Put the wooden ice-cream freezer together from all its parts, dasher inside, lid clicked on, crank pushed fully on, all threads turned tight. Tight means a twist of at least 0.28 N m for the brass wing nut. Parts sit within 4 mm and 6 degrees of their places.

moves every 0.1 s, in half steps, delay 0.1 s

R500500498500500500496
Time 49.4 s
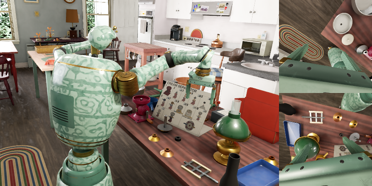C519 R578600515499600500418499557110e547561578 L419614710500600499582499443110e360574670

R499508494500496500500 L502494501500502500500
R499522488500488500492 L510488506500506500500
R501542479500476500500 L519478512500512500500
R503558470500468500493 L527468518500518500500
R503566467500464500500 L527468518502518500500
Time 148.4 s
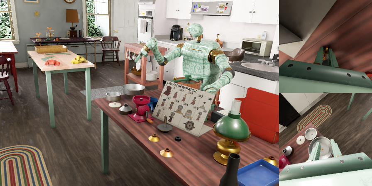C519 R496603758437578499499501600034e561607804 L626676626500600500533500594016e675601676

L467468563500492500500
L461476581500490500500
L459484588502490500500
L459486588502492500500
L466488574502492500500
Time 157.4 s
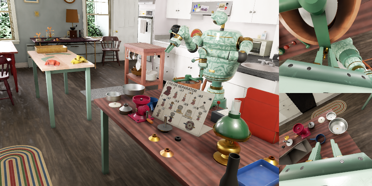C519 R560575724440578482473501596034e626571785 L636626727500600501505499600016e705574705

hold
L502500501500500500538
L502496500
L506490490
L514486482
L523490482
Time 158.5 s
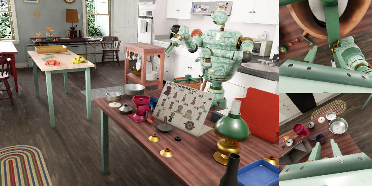C519 R559575724440578482473501596034e626571785 L642624719500600502505498600054e712574701

L487500468
L476500477
L467500491
L463498500
L462498505
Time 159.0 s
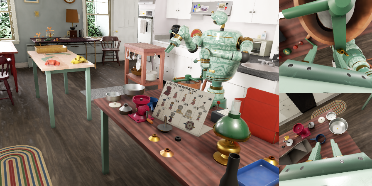C519 R560575724440578482473501596034e626571785 L636624714501600502505498600054e707574704

L465498508
L473500518
L482500529
L492498535
L500498537
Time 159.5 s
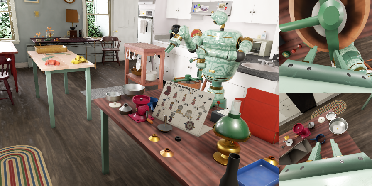C519 R560575724440578482473501596034e626571785 L630624719501600501505499600054e700573707

L512498534
L523500528
L532500515
L535500508
L523500501
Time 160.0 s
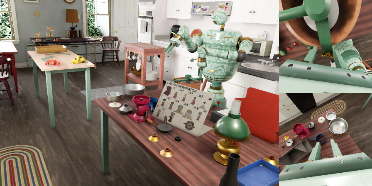C519 R559575724440578482473501596034e626571785 L635624725500600501505499600054e705573705

L510500500
hold
hold
L516498498
L531498493498502500500
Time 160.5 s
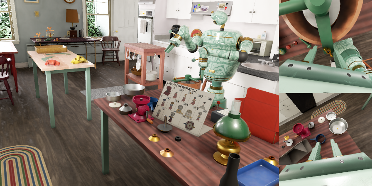C519 R559575724440578482473501596034e626571785 L638624724500600501505499600054e706573704

L533498482
L525498474
L511498467
L500500465
L490500465
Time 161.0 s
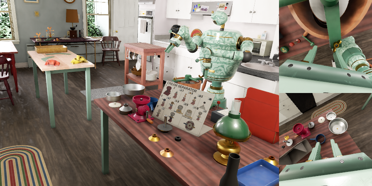C519 R559575724440578482473501596034e626571785 L642624718500600501506499600054e712573701

L479498472e483506508
L470498484
L464500496
L460498503
L461498507
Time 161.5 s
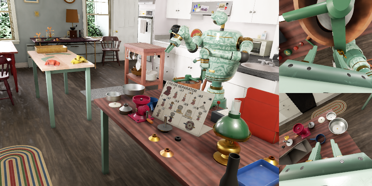C519 R560575724440578482473501596034e626571785 L635624714501600501506499600054e705574704

L469498517
L480500529
L490500537
L501500539
L512500536
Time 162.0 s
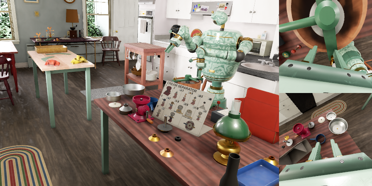C519 R559575724440578482473501596034e626571785 L630624721500600500506500600054e700573707

L525498527
L534498515
L538500506
L541500499
L539500493
